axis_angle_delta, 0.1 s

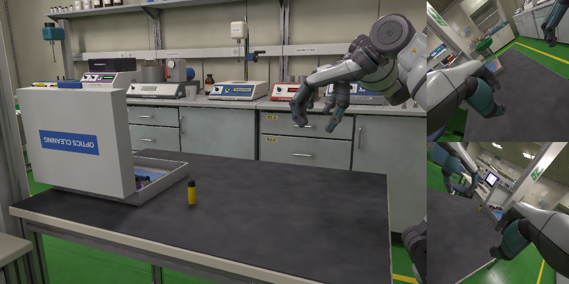R 489 -71 208, 31 15 -94, 83 44 35, 46, tips 21 25 153, 30 91 155, 6 91 155. L 521 181 205, 17 -6 -98, -94 30 -18, 45, tips 21 -26 153, 30 -91 155, 6 -91 155. Base. Camera 628 1063 377, 17 -95 -25, -98 -17 -3

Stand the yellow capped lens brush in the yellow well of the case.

right position: 0.0 0.0 0.0; rotation: 0.92 0.15 0.37 0.1; gripper: 4.6; thumb: 0.0 0.0 0.0; index: 0.0 0.0 0.0; middle: 0.0 0.0 0.0
left position: 0.0 0.0 0.0; rotation: 0.71 0.03 0.70 0.2; gripper: 4.5; thumb: 0.0 0.0 0.0; index: 0.0 0.0 0.0; middle: 0.0 0.1 0.0
base: -0.2 -3.5 4.6
